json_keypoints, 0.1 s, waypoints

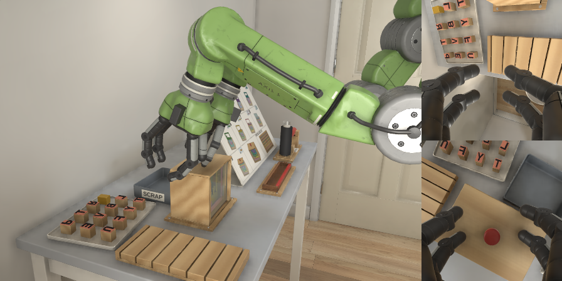R 530 25 157, 37 20 -91, 49 -87 1, 69, tips 18 -42 147, 18 43 147, -18 43 147, -18 -43 146. L 505 207 190, 39 0 -92, -92 2 -39, 30, tips 19 23 146, 18 -23 147, -18 -23 146, -18 23 146. Base. Camera 189 748 427, 37 -88 -29, -92 -39 1
{"right": {"points": [485.4, 1.0, 265.4, 508.2, 63.7, 156.1, 551.8, -14.0, 157.0], "thumb": [18.4, -42.5, 146.8], "index": [18.4, 42.6, 147.0], "middle": [-18.4, 43.0, 146.8], "ring": [-18.4, -43.2, 146.4]}, "left": {"points": [458.3, 207.7, 300.5, 482.3, 207.7, 180.4, 527.9, 206.9, 199.7], "thumb": [18.6, 22.7, 146.4], "index": [18.4, -22.9, 146.7], "middle": [-18.4, -23.1, 146.5], "ring": [-18.4, 22.7, 146.4]}, "base": [0.0, 0.0, 0.000]}

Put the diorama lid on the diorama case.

{"right": {"points": [484.9, -0.2, 286.7, 507.7, 62.6, 177.5, 551.4, -15.3, 178.3], "thumb": [18.4, -42.6, 146.7], "index": [18.4, 42.7, 146.9], "middle": [-18.4, 43.1, 146.7], "ring": [-18.4, -43.4, 146.4]}, "left": {"points": [459.8, 208.9, 300.7, 482.6, 208.2, 180.4, 527.7, 207.7, 198.8], "index": [18.4, -23.7, 146.6], "middle": [-18.4, -23.7, 146.3], "ring": [-18.4, 21.4, 145.8]}, "base": [-0.3, 0.3, 0.000]}
